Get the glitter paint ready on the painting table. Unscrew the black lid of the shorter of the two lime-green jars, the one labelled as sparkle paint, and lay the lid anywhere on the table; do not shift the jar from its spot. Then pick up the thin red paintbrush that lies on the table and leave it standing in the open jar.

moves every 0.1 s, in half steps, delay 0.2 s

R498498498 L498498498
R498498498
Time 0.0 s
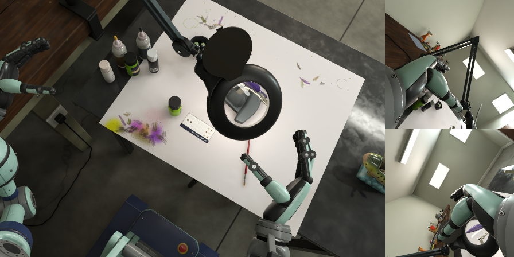C572 R548642286461487591592499539096t515488623i521606624m504606625r487607622e563725207 L428662336597493525525510404096t515512623i521394624m504394625r487393622e385744264

Ri501500500r500489501
Ri502500500m501500500r500458494
Rm502500500r502436467
Rm502500500r503448447
Ri501500500r502476456
Rr501496478
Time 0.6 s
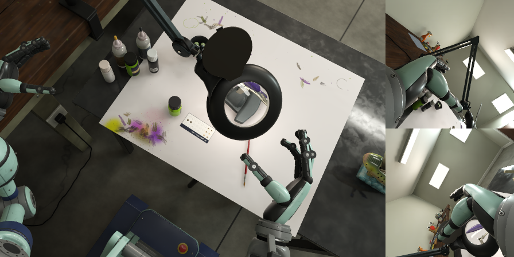C572 R548642286461487591592499539096t515488623i523605624m505606625r488565615e563725207 L428662336597493525525510404096t515512623i521394624m504394625r487393622e385744264

Rr500499493
Rr500500495
hold
Li501500500r500511501
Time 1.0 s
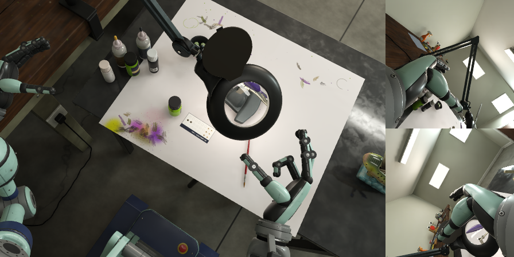C572 R548642286461487591592499539096t515488623i524605624m506606625r490540570e563725207 L428662336597493525525510404096t515512623i521394624m504394625r487393622e385744264

Li502500500m501500500r500542494
Lm502500500r502564467
Li502500500r503553448
Lr503526455
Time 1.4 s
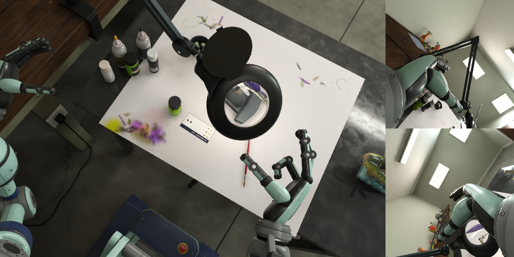C572 R548642286461487591592499539096t515488623i524605624m506606625r490540567e563725207 L428662336597493525525510404096t515512623i522395624m504394625r487408622e385744264

Lr501503475
Lr500500491
Ri500498501 L498500498i500502501r500499496
R483520505496498497500t500504501i500493501m500496500 L516512499503508505500t500496501i500507501m500504500r500500498
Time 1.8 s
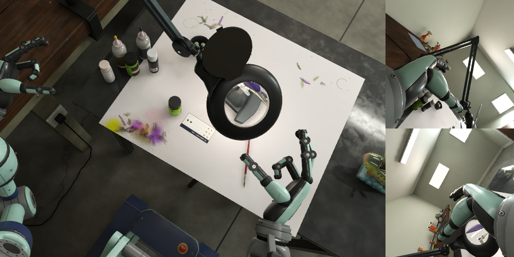C572 R548642286461487591592499539096t515488623i524605624m506606625r490540567e563725207 L428662336597493525525510404096t515512623i524395624m506394625r490461570e385744264

R460552517493496497500t500507501i500490501m500493500 L547528501505520515500t500493501i500510501m500507500
R445576524489496494500t500510501i500489500m500490500 L569542503508526522500t500490501i500511500m500510500
R440580527487496493500t500510501i500491500m500489500e467540482 L573544503510528522500t500490501i500510500m500511500
R438580527487496493500t500505500i500496500m500490500e469534480 L573544503508530522500t500489500i500509500m500511500
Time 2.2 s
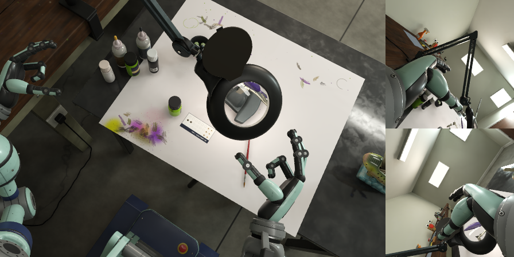C572 R544648288460490591591499540094t515491624i524598626m506603625r490540567e560728206 L433666336598498518518513402094t515509624i524402626m506397625r490460566e385744264

R440582525487496493500t500505500i500497500m500495500e467534482 L575544502508530522500t500490500i500505500m500510500
R440582525487494493500t500504500m500496500e467532482 L573544501510528522500t500496500i500504500m500505500
R440582527487494493500t500504500i500498500r500500499e489518482 L573544503510528522500t500496500m500504500
R440580527487494493500t500516500i500492500m500491499r500500497e501506484 L568540507510530522500t500495500i500503500
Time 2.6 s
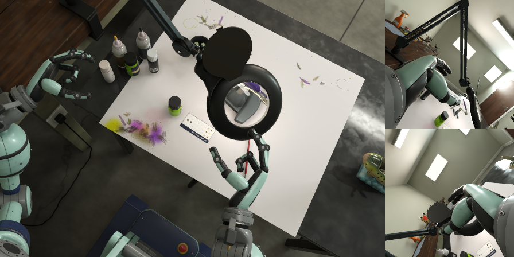C572 R532666295457500590590498543075t515501624i524590626m506591625r490540567e553736203 L450676337599514497494520402069t515496624i524413626m506411625r490460566e384742267

R442582528487496493500t500501500i500499500m500499500r500500499e490510490 L564540508508530524500t500485499i499506499m500506499r500500497
R442582528487496493500i500502500m500501500r500500501e483514495 L559540509508528524500t500499500i500499500m501500500r499500500
R442582528487494493500e498502500 L555540510510528522500t500503500i500498500r500500501
R446584529487494493500i500502500e498500502 L550538514510528522500
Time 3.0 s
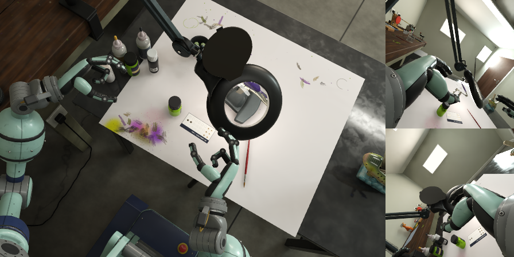C572 R519684301454511588589498546059t515511625i524585626m506585625r490540564e549740199 L465686338592531477469524408058t515489624i524417625m506415625r490460566e385737275

R447584531489496494500t500499500e483506505 L548538515510528522500
R453584536489496494500e474508509 L544538516508528522500
R463582544487496493500e479502514 L541536518508528522500
R483578556487494493500e492492523 L541536518510528524500
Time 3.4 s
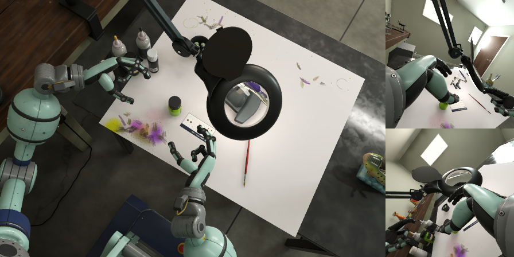C572 R508703308452521585587499549070t515504625i524589626m506589625r490540566e546742199 L476696340579548461446523419062t515491624i524415625m507414625r490460566e389731285

R506570566487492493500e507480530 L544536516510528522500
R520558565489494494500e514476535 L544536516510528522500
R522544555491496494500e514474533 L544536514510528522500
R519534542493496497500 L542538514510528522500
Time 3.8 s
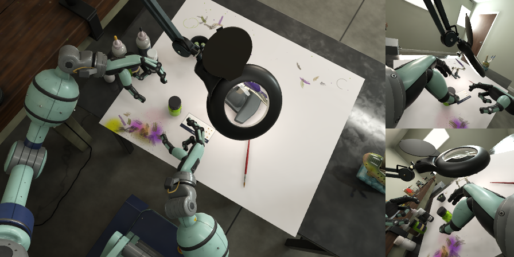C572 R504720320450531581585499553070t515504625i524589626m506589625r490540566e543742202 L485705344560562450427517434062t515491624i524415625m507414625r490460567e398723295

R514524535494496497500 L542536514510528522500
R510516522 L538532513508526520500
R504506509 L535528511507522518500
L524518504506514513500
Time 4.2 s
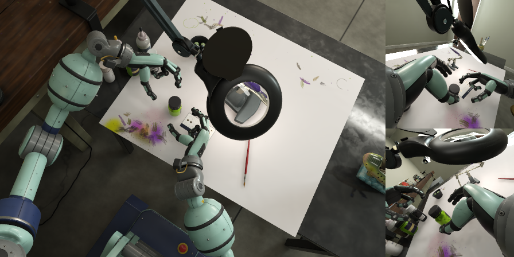C572 R508729331449537577583500555070t515504625i524589626m506589625r490540566e544738207 L494714348537574443412507452062t515491624i524415625m507414625r490460567e411714302

L508506500
hold
R496498497
hold
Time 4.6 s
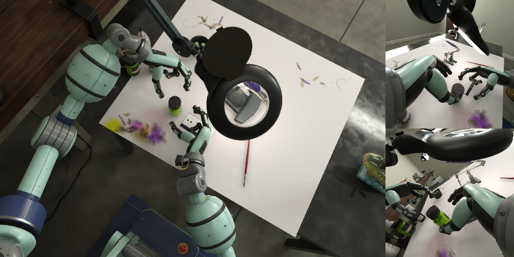C572 R509730332449537577583500555070t515504625i524589626m506589625r490540566e544738208 L499719350523579443407500463062t515491624i524415625m507414625r490460567e419708306

hold
hold
R497496495 L497498493
hold
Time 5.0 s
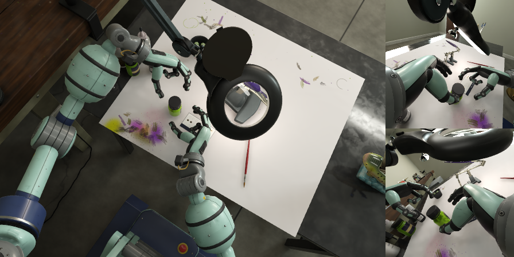C572 R508730332449537577583500555070t515504625i524589626m506589625r490540566e544738208 L498719350523579443407500463062t515491624i524415625m507414625r490460567e419708306

hold
R496500501 L499500494t500499500
R485510515t500503500i500497500m500496500 L501514486
R476518530t500504500i500496500 L504528476t500492500i500504500m499504500r500500499
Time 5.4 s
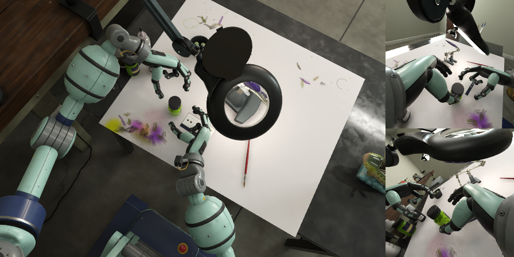C572 R508729332449537577583500555070t515504625i524589626m506589625r490540566e544738208 L498719349523579443407500462062t515491624i524415625m507414625r490460567e419708305

R474518532t500504500i500496500 L504534476t500499500i500501500m500501500
R479514527t500504500i500498500m500498500r500500499e482486531 L504528478t500495500i500503500m500503500
R482510521t501516499i500493500m500492499r500500497e487486528 L503522482t500502500i501500500m500501500
R487508516t500501500i500499500m501500500r501500500e488490522 L503516484i500501500
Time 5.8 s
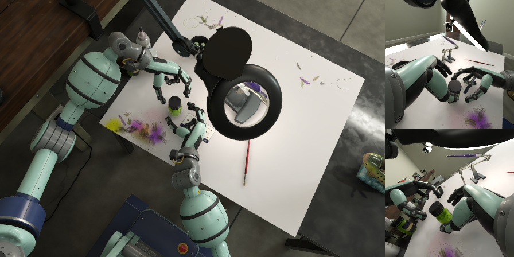C572 R504733337449537577583500555063t515507625i524586626m506585625r490540566e539738212 L499724346523579443407500462055t515487624i523417625m506416625r490460566e418712303

Rr500500501e491492515 L502510490
Ri500503500m500504501
Ri501503500 L499498496t500501500
L499498496500502500500
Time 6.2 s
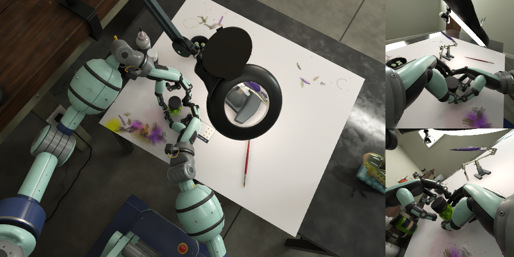C572 R502735341449537577583500555055t515513625i523582626m507583625r490540566e537737215 L500728344523579443407500462056t515488624i524417625m506417625r490460566e417716302

R498498500
hold
Rt500502500i501499500m500498500 Lt500498500i500502500m500501500
R500498500t500505500i500496500m500495500 Lt500495500i500505500m500505500
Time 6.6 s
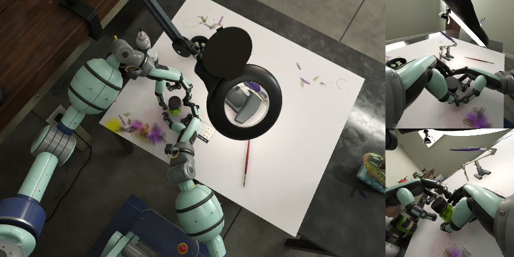C572 R502735341449537577583500555060t515509625i523585626m506584626r490540566e537737215 L500728344523579443407500463057t515489624i524418625m506417625r490460566e417715302

R502498502m500495500
Rt500504500i500495500m500495500 Lt500495500i500505500m500505500
Rt500504500i500495500m500494500 Lt500496500i500505500m500505500
R498498498t500504500i500495500m500494500 Lt500496500i500505500m500505500
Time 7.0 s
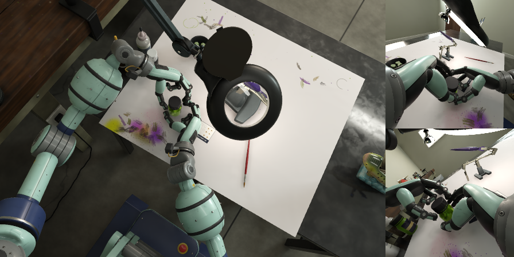C572 R502735342449537577583500555053t515513625i524582626m506580626r490540566e536736215 L500728344523579443407500463049t515486625i524421625m506421625r490460566e417715302

Rt500504500i500495500m500494500 Lt500496500i500505500m500505500
Rt500504500i500495500m500494500 Lt500496500i500505500m500505500
Rt500504500i500495500m500494500 Lt500496500i500505500m500504500
Rt500499500i500494500m500499500 Lt499500500i500505500m500504500
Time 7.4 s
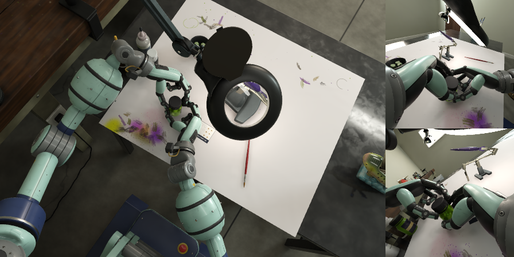C572 R502735342449537577583500555043t515517625i523576626m506574626r490540566e536736215 L500728344523579443407500463039t515481625i524427625m506427625r490460566e417715302

Ri500494500m500500499 Lt500501500i500505500m500504500
Rt500510498i500496499m500494498r500500499 Li500501500m500504500
Rt502529493i499490497m500486495r500500497 Li500499500m500505500
Rt504543485i498483494m499480492 L498498498500498500500m500505500
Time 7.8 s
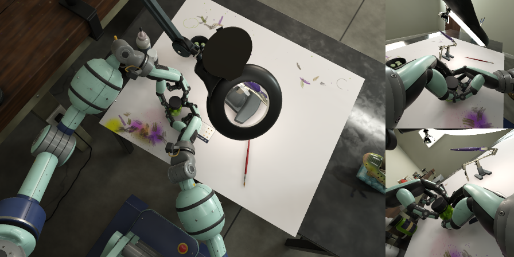C572 R502735342449537577583500555040t515517625i524571626m506572626r490540566e537736215 L500728344523579443407500463034t515481625i524433626m506432625r490460566e417715302

Rt505544482i498480493m499479491r500500497 L497496495500486500500t500489498i500505499m500503499
Rt505544482i497479493m499477491r500500497 L495496495500476500500t502473493i498514496m500510495r500500498
L495496495500470498500t504459485i497521493m499517491r500500497
Rr500500497 L494496497500470498500t506457483i497522492m499521489
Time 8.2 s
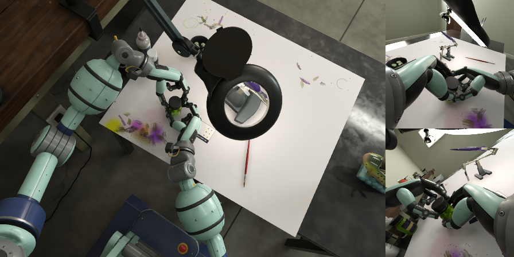C572 R502735342449537577583500555035t515520624i524570625m506570625r490540563e536736215 L500728344525579444409500459033t515481625i524433625m506434626r490460566e416716301

Rr500501497 L494496497500470500500i497523492m499522489r500500497
L496496497500468500500t509458483m499523489r500500497
Rt506542483i498478493m499476490r500501497 L494496497500468498500t511458483
L494496497500468498500i496521492r500500497
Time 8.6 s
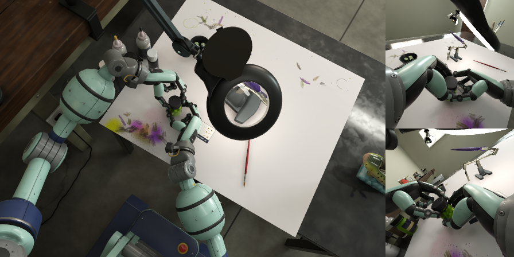C572 R502734342448537577583500556035t514521624i523571625m506571626r490541560e537736215 L500728343536579450419500441028t511478624i524435625m507434625r490460562e409721298

L494496497500468500500t515459483m496524488
Rm498475489r500501499 L494496497500468500500
L494496499502468500500t519459483m498525487r500499498
L494500497500468500500
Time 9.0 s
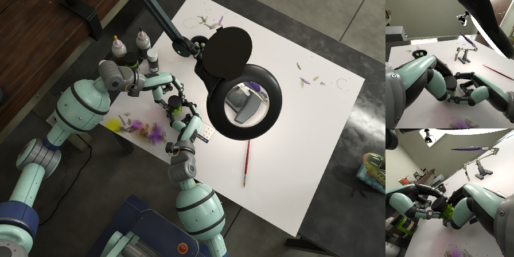C572 R502734342448537577583500556035t514521624i524571626m507572626r490542557e537736215 L500728343546579459434500425027t506476623i524436625m507433626r490460559e404725294

L494498497500468500500t521459483i497521491
Rt509541483i497477492 L497496495500466500500t520459483i496522491m494525487r500499499
L495496495500458500500
L495494493500450500500t520459482m493526486r500499499
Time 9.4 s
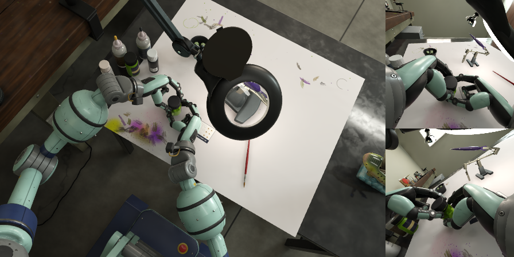C572 R502734342447537576582500557035t513522624i524571626m507572626r490543556e537736215 L499728343554579471452500412027t507476623i524436626m511433626r490459557e402728291

L495494493500448500500
L496496489500448500500
Rm499479491 L496498487498448500500t512458482m498523488r500499500
L499498486498448500500
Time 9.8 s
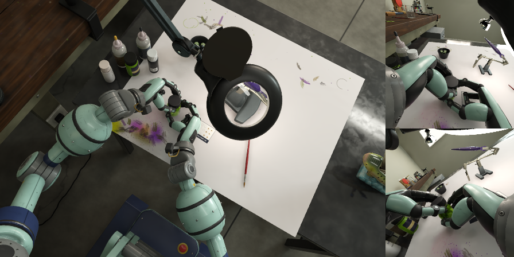C572 R501734342448537577582500557035t518520624i524570625m506569625r490543556e537736215 L499728344561579490483501401028t516477624i523434626m507434626r490458556e403733287

Rt502544483i498479494 L500496488498448502500t507459482i498525490m499521489
L501496486498448502500t505458482m496523487
L501494486498448500500
L500494488498452500500
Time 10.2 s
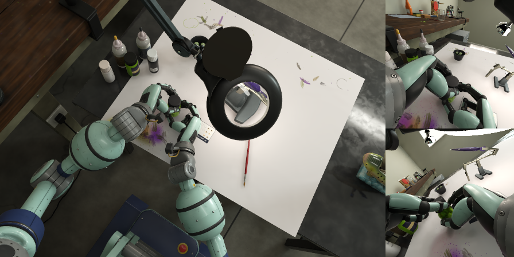C572 R502734342448537577583500556035t519519624i524570625m505568625r490543556e537736215 L499728344560579514521501402028t521478624i523434626m509435625r490457556e412738282

L500496490500470502500i496522491m493525486
L500496492500488502500
hold
Lt509458482m498523488
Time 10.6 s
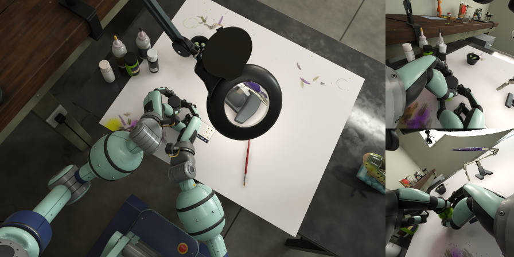C572 R502734342448537577583500556035t516520624i525569626m505569625r490543556e537736215 L499728343554578532550501413028t516478624i524435625m511434626r490457556e423740279

Lt507467489i498518494m499517492
Lt502488498i499506499m499506498
Lt499500500i499500500m499500500
Lt499500500i500499500m500499500
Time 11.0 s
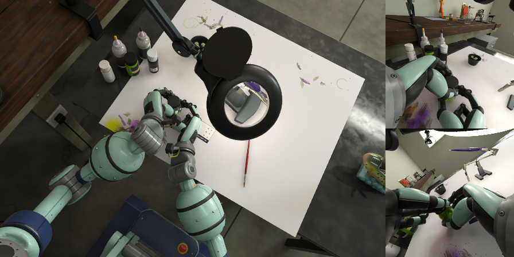C572 R502734342448537577583500556035t516519624i525569626m505569625r490543556e537736215 L498728343553578533551501414028t518478624i524434625m507435625r490457556e423740279

Lt500500499m500499500
Lt501500499i500500499
Lt501502499i500498499m500498499
Lt500504499i499494499m500494499r500501503
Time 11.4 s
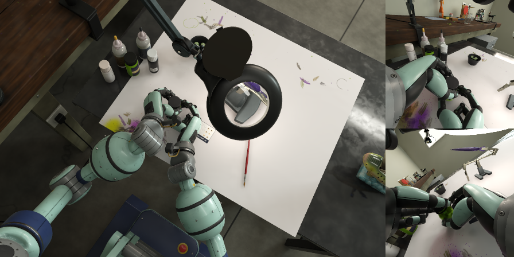C572 R502735342448537577583500556035t516520624i525569626m505569625r490543556e537736215 L499727343553578532551501414033t517480625i524432626m506432626r490457556e424740279

Rt504544482 Lt499506500i499490500m500489499r500501505
Lt498506501i500487500m500488500r500501505
Lt498505500i500491500m500491500r500501505
Lt499503500i501496500r500501505
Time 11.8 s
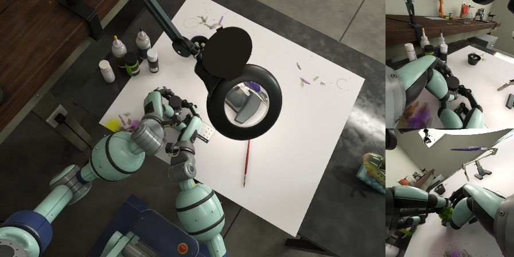C572 R502735342449537577583500555035t516520624i525570626m505569625r490543556e537736215 L499727343553579532551500414043t517484624i523426625m506427625r490458559e424740279

Lt499501500m500499500r500502504
Li500501500
L498498500500506500500
Ri496479492 L498498502500534500500
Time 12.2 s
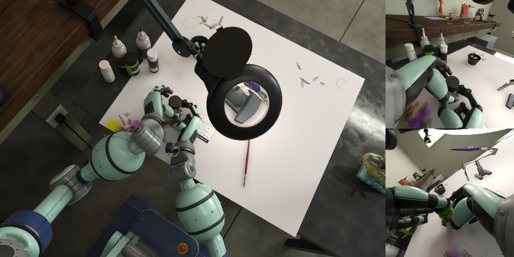C572 R502735342449537577583500555035t516520624i525570626m505569625r490543556e536736215 L499727343553579532551500414056t515489624i524417625m506418625r490459565e424740279

L497496504500564500500e434486524
L497496506500580500500
L499498508500584500500
L501498506500584500500
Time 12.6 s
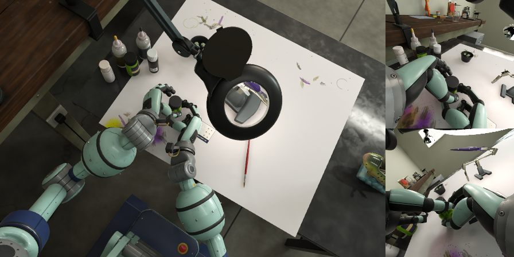C572 R502735342449537577583500555035t516520624i523570625m505569625r490543556e536736215 L499727343559579518529500404055t515489624i524418625m506418625r490460566e416739281

L501498506500584500500
L500498508498582500500
Rt502544482 L502496509498582498500
L505496505498582498500
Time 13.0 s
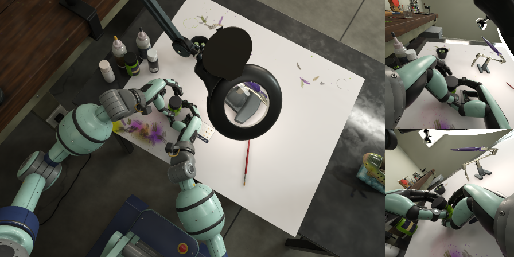C572 R502735342449537577583500555035t516520624i522570625m505569625r490543556e537736215 L499728343557580481469500405055t515489624i523418625m506418625r490460566e402731289

L506496503500582498500
L506496501500580498500
L506496501500574498500
L504496499500550500500
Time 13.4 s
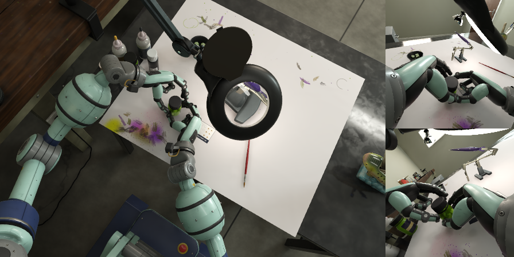C572 R502735342449537577583500555035t515520624i522570625m505569625r490543556e537736215 L500727343537579451421499439055t515489624i523418625m506418625r490460566e407720298

L501496496502522500500
hold
hold
hold
